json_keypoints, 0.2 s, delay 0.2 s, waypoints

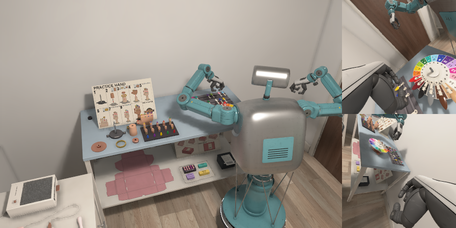R 401 -351 166, 0 0 -100, 67 74 0, 8, tips 17 31 106, 18 63 108, 6 43 74. L 518 199 161, 0 0 -100, -21 98 0, 8, tips 18 -30 106, 18 -63 108, 6 -43 74. Base. Camera -1197 705 1221, 81 -8 -58, -11 -99 -2
{"right": {"points": [400.9, -350.7, 285.6, 391.3, -360.9, 165.6, 409.9, -340.4, 165.6], "thumb": [17.3, 30.8, 106.5], "index": [17.9, 63.5, 108.2], "middle": [6.4, 43.4, 73.8]}, "left": {"points": [517.5, 198.7, 281.0, 515.1, 212.4, 161.0, 520.9, 185.2, 161.0], "thumb": [17.7, -30.4, 106.4], "index": [18.0, -63.2, 107.9], "middle": [5.8, -43.2, 74.1]}, "base": [0.0, 0.0, 0.000]}

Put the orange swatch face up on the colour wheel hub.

{"right": {"points": [400.7, -351.6, 285.3, 391.3, -361.8, 165.3, 409.5, -341.1, 165.3], "thumb": [17.3, 30.7, 106.5], "index": [17.9, 63.4, 108.1], "middle": [6.4, 43.4, 74.0]}, "left": {"points": [522.0, 205.9, 285.7, 518.9, 220.6, 165.9, 525.5, 193.3, 165.6], "thumb": [17.8, -29.8, 106.4], "index": [17.9, -62.6, 107.9], "middle": [6.7, -43.3, 73.3]}, "base": [0.1, -0.2, 0.000]}
